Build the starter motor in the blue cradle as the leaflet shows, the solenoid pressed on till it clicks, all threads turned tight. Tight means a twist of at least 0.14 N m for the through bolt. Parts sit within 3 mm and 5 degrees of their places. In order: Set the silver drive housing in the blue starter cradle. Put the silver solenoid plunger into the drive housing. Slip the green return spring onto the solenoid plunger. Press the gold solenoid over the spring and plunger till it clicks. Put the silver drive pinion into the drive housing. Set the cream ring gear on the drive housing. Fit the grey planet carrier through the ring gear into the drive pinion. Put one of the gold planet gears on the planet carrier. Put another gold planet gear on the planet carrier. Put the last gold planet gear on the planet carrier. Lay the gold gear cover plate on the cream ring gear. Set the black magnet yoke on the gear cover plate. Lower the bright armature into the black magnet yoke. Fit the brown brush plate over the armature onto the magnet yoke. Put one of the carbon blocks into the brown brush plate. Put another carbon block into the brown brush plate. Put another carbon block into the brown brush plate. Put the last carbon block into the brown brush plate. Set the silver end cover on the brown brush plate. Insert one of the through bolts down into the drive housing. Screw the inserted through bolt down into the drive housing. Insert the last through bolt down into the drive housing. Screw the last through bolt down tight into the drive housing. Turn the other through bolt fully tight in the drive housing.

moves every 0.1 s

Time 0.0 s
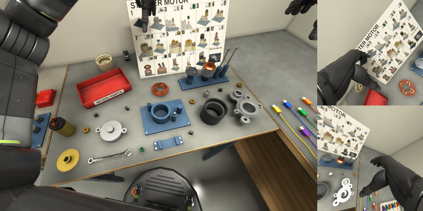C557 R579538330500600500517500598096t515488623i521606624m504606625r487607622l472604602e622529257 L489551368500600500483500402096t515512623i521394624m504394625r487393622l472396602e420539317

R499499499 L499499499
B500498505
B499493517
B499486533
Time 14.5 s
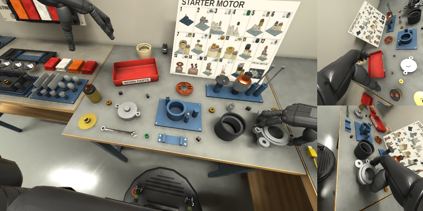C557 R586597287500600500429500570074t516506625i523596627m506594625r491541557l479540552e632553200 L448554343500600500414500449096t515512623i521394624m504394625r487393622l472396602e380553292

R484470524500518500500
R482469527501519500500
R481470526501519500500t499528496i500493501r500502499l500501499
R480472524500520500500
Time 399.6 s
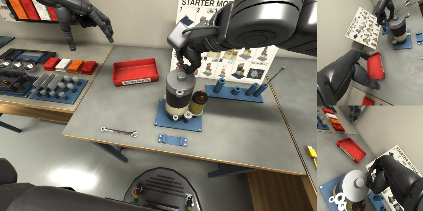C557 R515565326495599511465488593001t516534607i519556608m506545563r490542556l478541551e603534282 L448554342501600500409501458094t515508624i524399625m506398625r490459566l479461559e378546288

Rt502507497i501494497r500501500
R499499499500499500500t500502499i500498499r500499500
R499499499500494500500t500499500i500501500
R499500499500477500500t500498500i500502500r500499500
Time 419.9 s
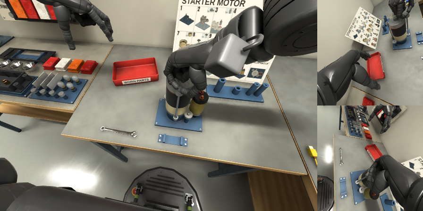C557 R510564302492599494433499574001t518534607i519556608m507543569r490541561l478540555e608531277 L448553341501600500409501458094t515508624i524399625m506398625r490459566l479461559e378546288

R501500498503499500500t501502499i500498499
R502501498506498500500t499500500i500499500
R502500498507498500500t500499500i500501500
R501499498507497500500t500498500i500502500
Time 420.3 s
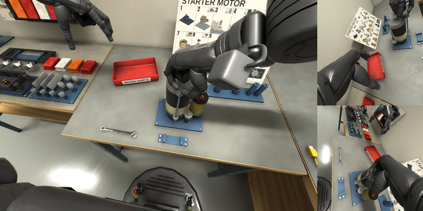C557 R510564302492600500431494572001t518534607i519556609m507543569r490541561l478540555e609531276 L448553341501600500409501458094t515508624i524399625m506398625r490459566l479461559e378546288

R500500500507483501500t500497500i500503499
R500500500506467501500t500496500i500503499
R501500500504459501500t500495501i500504500e504526502
R500499499502457501500t500496500
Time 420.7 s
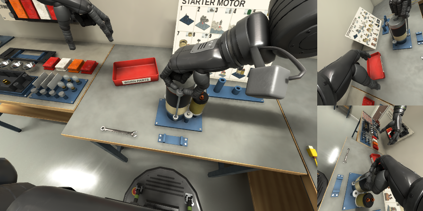C557 R510565302490599504409489541007t518529607i519560608m507544569r490541561l478540555e611539276 L448554342501600500409501458094t515508624i524399625m506398625r490459566l479461559e378546288

R499498499501456501500t500501500i499503500m500500502r500500502l500500501
R499499498500455500500t500503500m500500504r500499503l500500502
R499499498500456500500
R499499498500456500500t500502500m500500503r500500502l500500502
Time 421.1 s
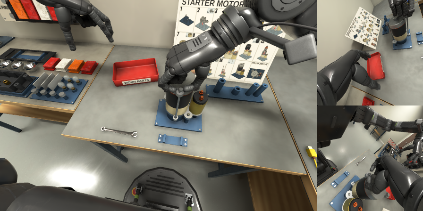C557 R509565302489599497403488481008t518530607i518563608m507543572r490540564l478540557e604549284 L448554342501600500409501458094t515508624i524399625m506398625r490459566l479461559e378546288

R500499498500456500500r500500502e464508525
R500500498500459500500t500502499
R500500498501474500500l501499501
R500499498501489500500
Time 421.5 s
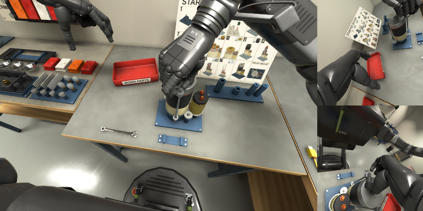C557 R509565301491599491424487436007t518531607i518563608m507543573r490540565l478540558e591552292 L448554342501600500409501458094t515508624i524399625m506398625r490459566l479461559e378546288

R501499498
Rt499501500
hold
R501500499500498500500t500499500i501495500m499500501l500500501
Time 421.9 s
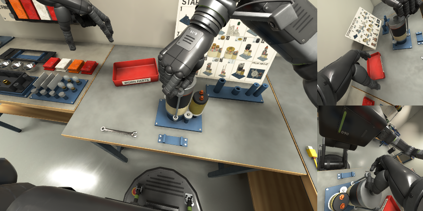C557 R509565301491599492427488432007t517531606i518563608m507543573r490540566l479539559e591552293 L448554341501600500409501458094t515508624i524399625m506398625r490459566l479461559e378546288

R502500499500492500500
R502499499500489500500i500495500
R501499499500491500500i500495500
R501499499i500495500
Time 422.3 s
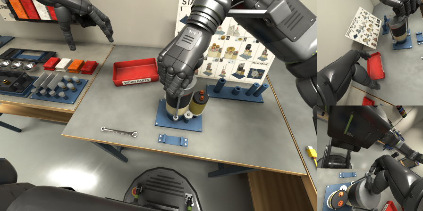C557 R510565301492599490435488425005t517530606i518558608m506543574r490540566l478539560e588552294 L448554342501600500409501458094t515508624i524399625m506398625r490459566l479461559e378546288

R501499499500501500500i501495499
R502499499500515500500t500501500i500499499e516496492
R502499500501536499500t500503499i501497498m500500499l501500499
R503499500501552499500t500507497i501494496m500500497r500500497l501500497
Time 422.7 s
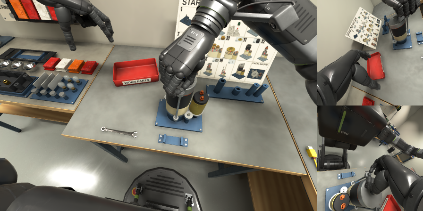C557 R510565301491599493421488440003t518531606i519555608m506543574r490540566l478539560e594551291 L448554342501600500409501458094t515508624i524399625m506398625r490459566l479461559e378546288

R503499500500558500500t501509496i502491495e548487467
R502499499500556501500m500500497r500500497
R502499499501553501500i502490494m500500497r500500497l501500498e530469469
R501499498501550501500t501504498i500492495m501500497l501501498
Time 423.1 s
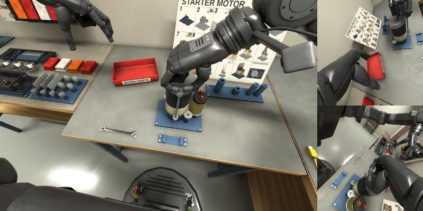C557 R510565302489599502402489513000t517534606i521556609m506543570r490540562l479539557e610543278 L448554342501600500409501458094t515508624i524399625m506398625r490459566l479461559e378546288

R501499497500548501500t501501499i499495497m501500497r500500497l501500498
R501499497500547501500t501500499i498496497r500501498l500501498e497463490
R500499497500548501500
R500500497501548500500t502500499m500501500r500501500l500501500e475472514
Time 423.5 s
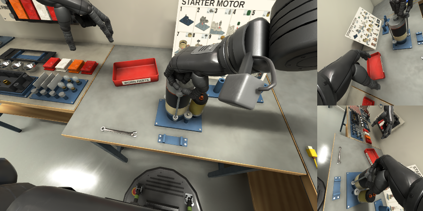C557 R511565303492599508431489572001t516533606i519556608m507543567r490540560l479540554e610528274 L448554342501600500409501458094t515508624i524399625m506398625r490459566l479461559e378546288

R500499497501543500500m499501501r500501501l500500501e466481522
R500498498501526501500
R499498498501510501500
hold
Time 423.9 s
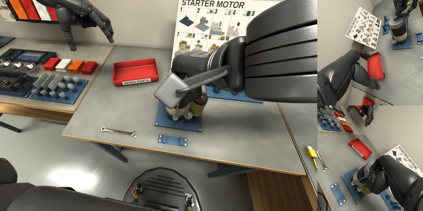C557 R511565303495599511465488593002t517533606i519556608m506544568r490541561l478540555e602524279 L448554342501600500409501458094t515508624i524399625m506398625r490459566l479461559e378546288

hold
R499499498500499500500i501496498
R499499498500495500500t501501500i501498499
R499500498500479500500t500499500i500501500
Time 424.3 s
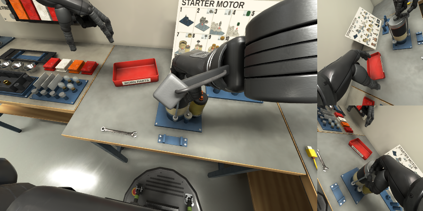C557 R511565303495599511463488592002t517533606i519556608m506544568r490541561l478540555e602524279 L448554342501600500409501458094t515508624i524399625m506398625r490459566l479461559e378546288

R499500498500462500500
R500500499500453500500t500497500i499502500
R501499500500452500500t500497500i500502500
R500498501500452501500i499504500r500500501e504540506
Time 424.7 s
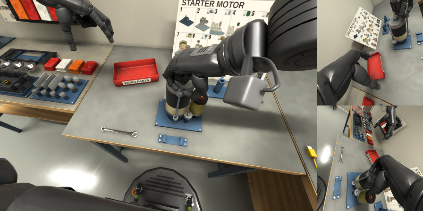C557 R510565302491599506417489555006t517530606i518558608m506544568r490541561l478540555e611537276 L448554342501600500409501458094t515508624i524399625m506398625r490459566l479461559e378546288

R499499500501450501500t501500500i499505500m500500502r500500502l500500502e491542516
R499499499501448501500t500502501
R499499498500446500500m500500502r500500502
R499499498500445500500t500501500m500500502r500500502l500500502
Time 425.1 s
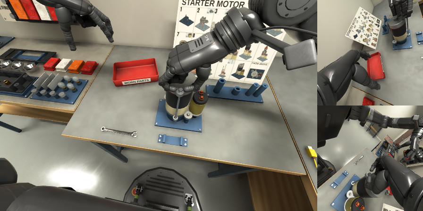C557 R510565302489599498401488487007t517531607i518562608m506544570r490541563l478540557e604551284 L448554342501600500409501458094t515508624i524399625m506398625r490459566l479461559e378546288

R499499498500444500500m500500502r500500502
R500499498501455501500m500500502r500500502e463499522
R500499498500475500500m500500502l500499501
R502499498m500500502r500499501
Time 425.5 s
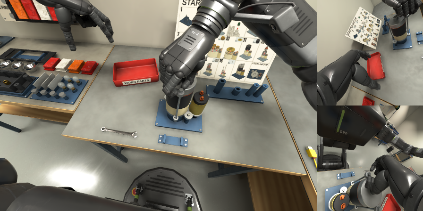C557 R509565301491599491427487433007t517531606i518563608m506544572r490541565l478540558e591553293 L448554342501600500409501458094t515508624i524399625m506398625r490459566l479461559e378546288

Rm500500502r500499501l501499501
R501500499501500500500
R500500499m500500501
Rt500502500i500497499
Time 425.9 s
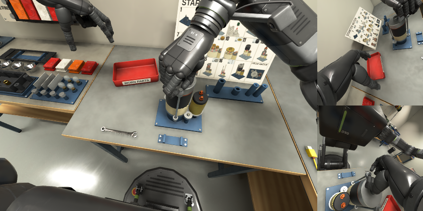C557 R510565302491599492427488432007t517531606i518563608m506544574r490540566l479539559e590553293 L448554342501600500409501458094t515508624i524399625m506398625r490459566l479461559e378546288

R500499498500495500500t500505500i501494500
R501499498500490500500
R500499498500489500500t500499500i500495500
R500499498500493500500i500494500
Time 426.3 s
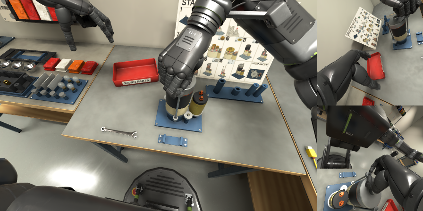C557 R509565301492599491435488425002t517533607i518558608m506544574r490540566l479539559e587553294 L448554342501600500409501458094t515508624i524399625m506398625r490459566l479461559e378546288

R500499498500498500500
R501499499500505500500i501495500
R502500500500523500500t501504498i501498497e523497489
R502500500500543500500t501507497i501496496m500500497r500500497l500500497
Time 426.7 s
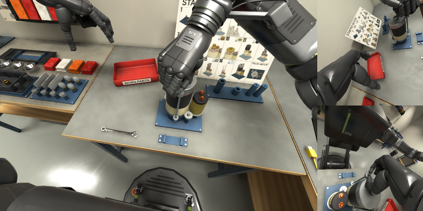C557 R509565301491599491427488432002t517531606i519554609m506544574r490540566l479539559e591553293 L448554342501600500409501458094t515508624i524399625m506398625r490459566l479461559e378546288

R503500500501555500500t501505498i501497497
R502499498501558500500t501502499m500500497r500500497
R502499498500555501500m500500497r500500497l500501498e536477469
R501499497500551501500t501502499m500500497r500501498e528466471
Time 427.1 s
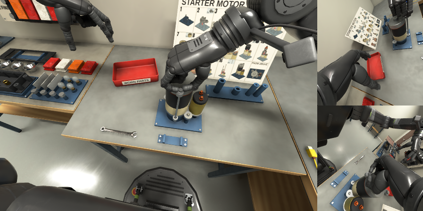C557 R510565302489599500401489503001t517534606i519556608m506544571r490540562l479539556e608547281 L448554341501600500409501458094t515508624i524399625m506398625r490459566l479461559e378546288

R501499497500549501500i500495497m500500497l500501498
R500499496500548501500r500501499
R500499496500547501500
R499500497500548500500
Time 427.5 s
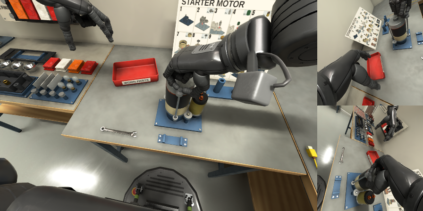C557 R510565303491599507425488565001t516534606i519556608m506544568r490541561l478540554e611533274 L448554342501600500409501458094t515508624i524399625m506398625r490459566l479461559e378546288

R499499497501549500500
R499499497501536500500
R498499498501518500500
hold
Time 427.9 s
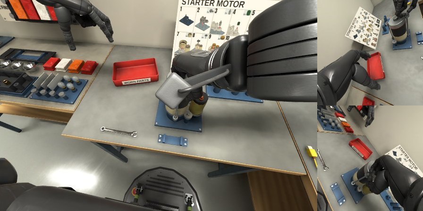C557 R511565302495599511465488593001t516534606i519556608m506544568r490541560l478540554e602522278 L448554342501600500409501458094t515508624i524399625m506398625r490459566l479461559e378546288

hold
hold
R498499498500499499500t502501499i501497498m500500501l500500501
R498500498500495500500t501500500i500499500m500500501l500500501
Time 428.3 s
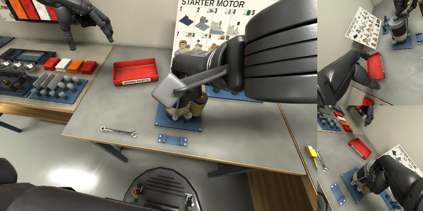C557 R511565302496599511464488593001t516534606i519556608m506544568r490541560l478540555e601521278 L448554342501600500409501458094t515508624i524399625m506398625r490459566l479461559e378546288

R498500498500479500500t500499500i500501500m500500499l500500499
R498500499500461500500t500498500i499502500m500500499l500500499
R499500500500453500500t501497500i500502499
R500499500500452500500t500497500i500503499
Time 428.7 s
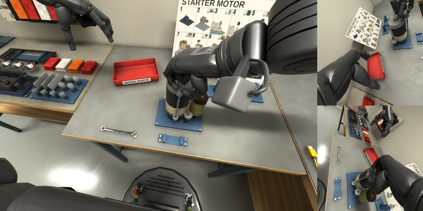C557 R510565302491599507423489562004t516532606i518558608m506544567r490541560l478540554e610532276 L448554342501600500409501458094t515508624i524399625m506398625r490459566l479461559e378546288

R500499500501452501500t500496501i500503500e504543507
R499499500500450501500t500498500i499504500m500500501r500500501l500500501
R500500500500448500500t501500500m500500504r500500502l500500502
R499499499501446500500t501502500m500500505r500498503
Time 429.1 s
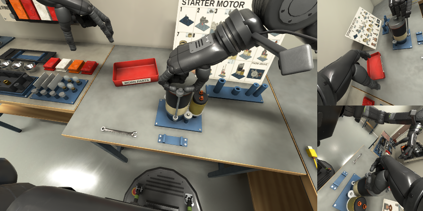C557 R510565302489599499401489497008t516530606i518562608m506543570r490541562l478540555e608547281 L448554342501600500409501458094t515508624i524399625m506398625r490459566l479461559e378546288

R499499498500445501500t501502500m500500502r500499503l500500502
R499499497500444501500m500500502r500499503
R500499498500454500500m500500502r500500503l501499503e461501524
R500499498501474500500
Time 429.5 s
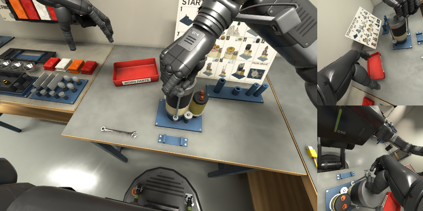C557 R509565301491599491426487434007t517531606i518563608m506543573r490540565l478540558e593553292 L448554342501600500409501458094t515508624i524399625m506398625r490459566l479461559e378546288

Rm500500502l501499502
hold
hold
R501499499500495500500t500502500i500497500
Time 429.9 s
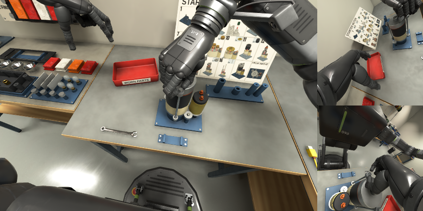C557 R509565301491599492428488432007t517531606i518563608m506543574r491540566l479539559e591552293 L448554342501600500409501458094t515508624i524399625m506398625r490459566l479461559e378546288

R500499499500489500500t501505500i501495500
R500499499500489500500i501495500
R500499499500494500500t501499500i501494500
R500499498500499500500t500498500i501495500
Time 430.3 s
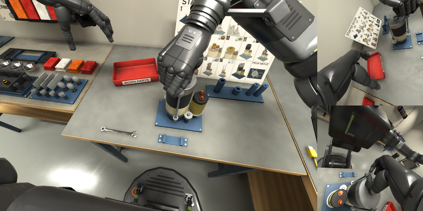C557 R509565301492599490437487424002t518533607i519557608m506543574r491540566l479539559e587552294 L448554341501600500409501458094t515508624i524399625m506398625r490459566l479461559e378546288

R501500498500506499500i500495500
R502500499500526499500t500502499i500499499e525497487
R502500500501545500500t500506498i500496497m500500498r500501498l500500499
R503499500501555501500m500500497r500500497l500500497
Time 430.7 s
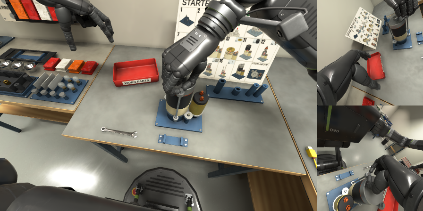C557 R510565302490599495410489457001t517534606i519556608m506543573r491540565l479539559e596552290 L448554342501600500409501458094t515508624i524399625m506398625r490459566l479461559e378546288

R502499499500557501500m500500497e545483467
R502499498500554501500t501504498i501494497m500500497r500500497
R501499498500551501500t501505497i501494496m500500497r500500497l500501498e526466471
R501499498500549500500i502493495m500500497l501501498
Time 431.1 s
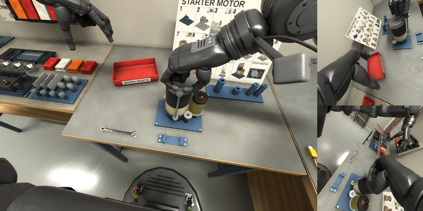C557 R510565302489599503405489530001t517534606i518556608m507543569r491540562l479540556e611542277 L448554342501600500409501458094t515508624i524399625m506398625r490459566l479461559e378546288

R500499497500547500500t502506497m500500497r500500497l501501498
R500499497501547501500m500500497l500501498
R500499497501548500500
R499499497500547500500i501492495m500501498r499501498l500501498e467477521
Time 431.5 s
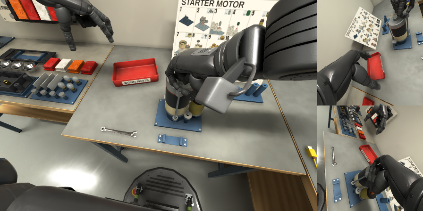C557 R511565303494599509444489582000t517534606i520556608m507543566r491540559l479541553e609527275 L448554342501600500409501458094t515508624i524399625m506398625r490459566l479461559e378546288

R499499498501535500500
R499499498501517500500t503507496i501491494m500501498
R499499498501505500500t503505498i500493496r500501499l500500499
Rt503502499i500496498m500500501r500501500l500500501
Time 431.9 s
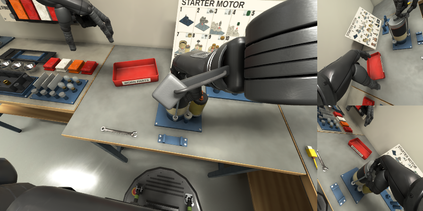C557 R511565302495599511465488593001t517534606i519556608m507545564r490541558l479541552e602524280 L448554342501600500409501458094t515508624i524399625m506398625r490459566l479461559e378546288

hold
Rt501501499i500497498r500500501l500499501
R498499499500498500500t500501500i500499500m500500499l500500499
R498499499500492499500t500499500i500501500r500500499
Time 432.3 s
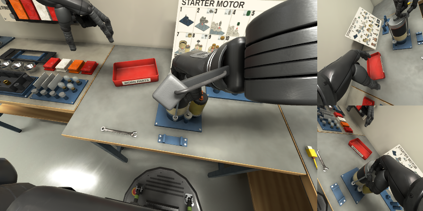C557 R511565302495599511463488592001t516534606i518556609m507544565r490541558l478541552e602524280 L448554342501600500409501458094t515508624i524399625m506398625r490459566l479461559e378546288

R498500499500475499500t500498500i500502500r500500499
R499500499500459500500t501497500i500503500
R501500500500453501500t501497500i500503500
R501499501500452501500t500496500i500503500
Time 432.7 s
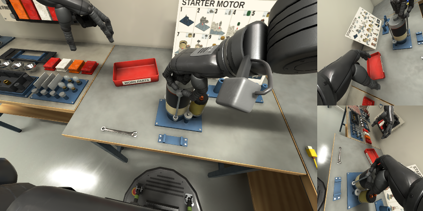C557 R510565302491599507421488560006t517531606i519559609m507544564r490541557l478541552e610535276 L448554342501600500409501458094t515508624i524399625m506398625r490459566l479461559e378546288

R500498500500451500500t500498500i499504500m500500502r500500502l500500501e500541509
R499499500500449500500t500501500i499503499m500499506r500498503
R499500499500447501500m500499507r500499506l501498505
R499499499501447501500m500500506l500499504
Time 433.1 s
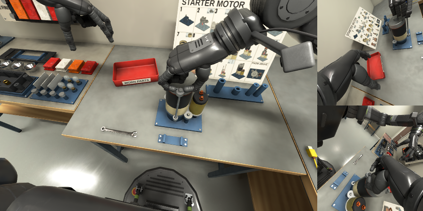C557 R510565302488599498401488492007t517531606i518563608m507543570r490540562l478540555e607550282 L448554342501600500409501458094t515508624i524399625m506398625r490459566l479461559e378546288

R500499498501445500500m500500504r500500504
R500499497500445500500l500500502
R499499497500458500500m500500502r500500502e465499521
R500499498500479500500l500500502
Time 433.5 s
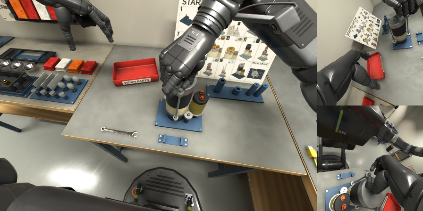C557 R509565301491599491426487434007t517531606i518563608m507543573r490540565l478540558e591554292 L448554341501600500409501458094t515508624i524399625m506398625r490459566l479461559e378546287

Rl500500501
Rr500500501l501500501
Rl501499501
R500500499501499500500t500503500i500497500
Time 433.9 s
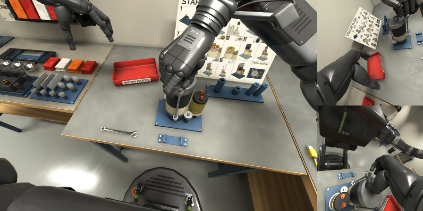C557 R509565301491599491427488432007t517531606i518563608m507544574r490540566l479539559e590553293 L448553341501600500409501458094t515508624i524399625m506398625r490459566l479461559e378546288

R500500499501494500500t501505500i501495500
R500500499500490500500
R500499499500490500500t501499500i501495500
R500499498500494500500t500498500i500495500
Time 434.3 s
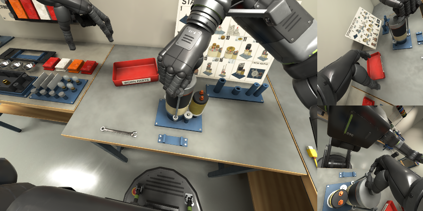C557 R509565301492599491436488424002t518533606i519557608m507544574r490540566l479539559e587553294 L448554341501600500409501458094t515508624i524399625m506398625r490459566l479461559e378546288

R501499498500499500500i500495500
R501499499500507500500i500500499
R502500500500528500500t500504499i500498498m500500499r500500499e527498486
R503500500500547500500t500507497i501495496m500500497r500500497l500500497
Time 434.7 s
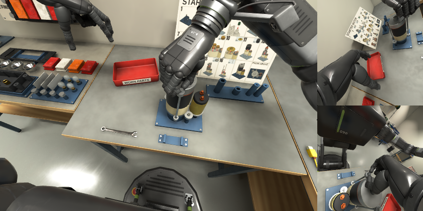C557 R510565302491599493419488442002t517533606i519556607m507544573r490540566l479539559e591554293 L448554342501600500409501458094t515508624i524399625m506398625r490459566l479461559e378546288

R503499499500557500500t501506498i501496498l501500497
R503499498500557500500i501495498m500500497r500500497e544483468
R502499498500554501500i501494497m500500497r500500497l501501498
R501499498501550501500t502505498m500500497r500500497l500500498e525466473
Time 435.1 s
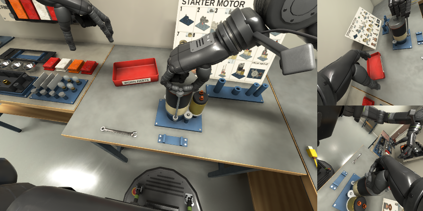C557 R510565302489599500401489507001t516534606i519556608m507544570r490540563l479539556e608547280 L448554341501600500409501458094t515508624i524399625m506398625r490459566l479461559e378546288

R501500497501548500500t502506497i501492496m500500497r500500497l500500498
R501500497500547500500t502503498i501495498m500500497r500501498l500501498
R500500497500548501500
R500500496500549500500t502503499m500500501l500501500
